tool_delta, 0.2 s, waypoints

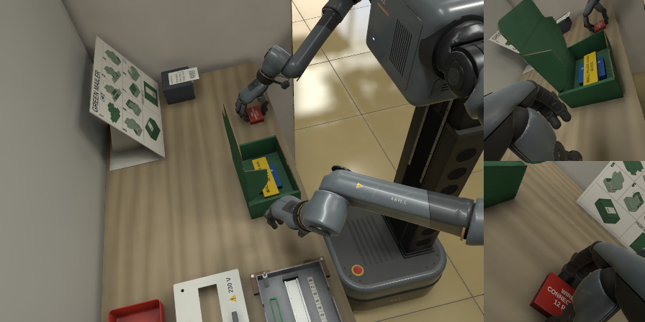R -71 959 1030, 1 100 0, -96 1 -28, 47, tips 17 12 124, 26 75 125, 6 75 124, -15 74 121. L 24 841 497, -1 100 3, 67 3 -74, 42, tips 17 -18 123, 26 -76 125, 6 -76 125, -15 -76 121. Base. Camera 1776, -9 76 64, 99 12 0

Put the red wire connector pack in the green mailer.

R500500500501500501485t500508499i500496499m500499499r500498500 L500500500500500500501t500500500i500500500m500501500r500500500 B500500500
